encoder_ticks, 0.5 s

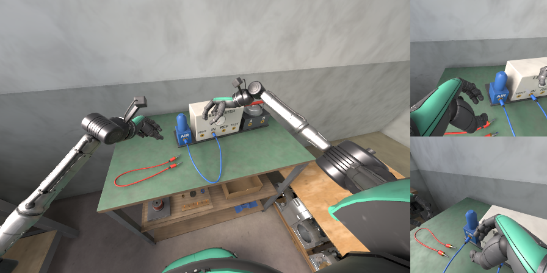R joints 49 44 -36 81 93 -63 8, 569 -170 1025, -21 61 -76, 94 33 1, 27, tips 15 26 124, 24 68 126, 6 68 125, -10 41 66, -22 39 59. L joints 38 32 -39 114 30 -72 74, 529 44 1023, 13 -55 -82, -97 -22 0, 27, tips 15 -26 124, 24 -67 125, 6 -68 125, -10 -40 66, -21 -39 59. Torso joints 322. Base. Camera 104 -22 1384, 70 -20 -69, -26 -96 1
2601,2553,1642,2975,3103,1329,2137,27,15,26,124,24,68,126,6,68,125,-10,41,66,-22,39,59,2482,2415,1606,3341,2390,1234,2895,27,15,-26,124,24,-67,125,6,-68,125,-10,-40,66,-21,-39,59,322,0,0,2048

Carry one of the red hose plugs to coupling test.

2563,2536,1636,2943,3103,1364,2086,27,15,25,124,24,69,126,6,68,125,-10,41,66,-21,40,59,2542,2363,1474,3252,2281,1133,2870,27,15,-26,124,24,-67,125,6,-68,125,-10,-40,66,-21,-39,59,323,0,0,2048
